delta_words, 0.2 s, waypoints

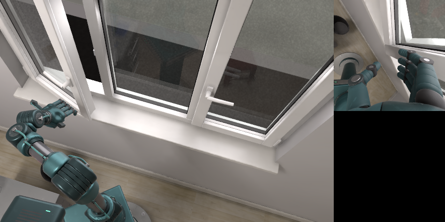R -385 1264 614, 25 83 50, 55 -55 63, 42, tips 0 -32 145, 35 29 146, 12 29 146, -12 29 146, -35 29 146. Camera 2418, 6 89 46, 100 -6 0

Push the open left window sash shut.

R right 5 away 6 close 1t500500499i500500500m500500500r500500500l500500500
